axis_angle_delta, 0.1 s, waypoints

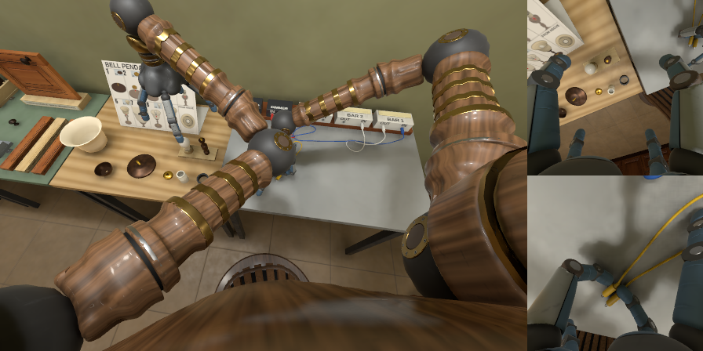R 540 -154 4, -3 2 -100, -69 -72 0, 16, tips 0 -18 163, 145 0 158, 0 18 163, -143 0 160. L 657 166 287, 0 0 -100, 0 -100 0, 195, tips 0 110 179, 110 0 179, 0 -110 179, -110 0 179. Base. Camera 102 -14 800, 47 -8 -88, -18 -98 0

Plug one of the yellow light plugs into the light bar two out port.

right position: 0.0 0.0 -0.4; rotation: -0.12 -0.98 -0.18 0.2; gripper: 1.6; thumb: 0.0 0.0 0.0; index: 0.1 0.0 0.0; middle: 0.0 0.0 0.0; ring: -0.4 0.0 -0.4
left position: 0.0 0.0 0.0; rotation: -0.71 -0.69 -0.11 0.1
base: 0.0 0.0 0.0
